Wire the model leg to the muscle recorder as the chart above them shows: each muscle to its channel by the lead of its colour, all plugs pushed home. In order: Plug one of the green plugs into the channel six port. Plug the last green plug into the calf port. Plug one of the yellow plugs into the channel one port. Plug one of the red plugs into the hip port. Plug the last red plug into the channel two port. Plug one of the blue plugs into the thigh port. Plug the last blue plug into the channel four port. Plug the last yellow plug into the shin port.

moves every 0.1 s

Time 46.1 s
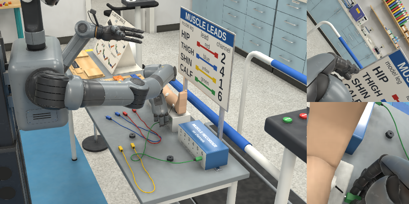C527 R510723641504593538519536409006t516537622i525559625m506560623r486544556e483653563 L476639678578503437439478424096t517513622i529394623m506393625r482393621e372699660

hold
R503499501t507534482
R506499503
R508500504
R510500504
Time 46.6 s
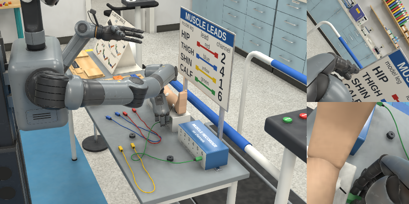C527 R511723641503593537518536409006t516537622i525559624m506560623r486543557e482653564 L476639678578503437439478424096t517513622i529394623m506393625r482393621e372699660

R510500504
R509500503
R508500503
Rt507534481i498480491
R506500502
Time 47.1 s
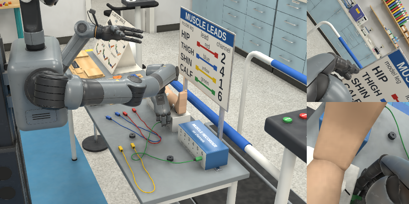C527 R512723642503593537518536409006t515537622i525559624m506561624r486543557e481652566 L476639678578503437439478424096t517513622i529394623m506393625r482393621e372699660

R502500500
R500500499
R499500499
R499499499
Rt506533483m500484492
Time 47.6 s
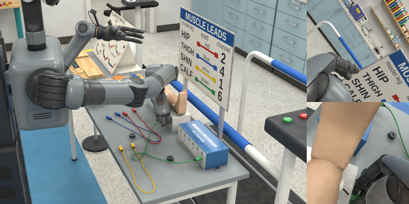C527 R512723641504593538519536409006t516537622i525559625m506561623r486543557e483653564 L476639679578503437439478424096t517513622i529394623m506393625r482393621e372699660

Rt504527487i499484493m500487494r500501499
Rt504526488m500488494
Rt503520492i499487495m500490496
Rt501509497i500494498m500496498r500499500
Rt500500499i500501500m500501500r500499501
Rt500499500
Rt500499500i500501500m500501500
Rt500499500i500502500m500502500
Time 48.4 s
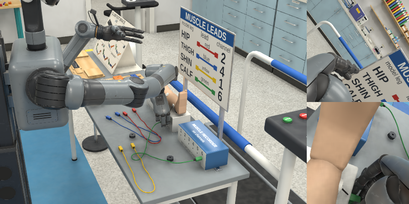C527 R512723641504593538519536409011t516534622i525561625m506563624r486543557e483653564 L476639679578503437439478424096t517513622i529394623m506393625r482393621e372699660

Rt500497500i500503500m500503500
Ri500503500
Rt500497500m500501500r500499502
R498495497t501497501m500499500r500499505
R496489494i500501500r500498506
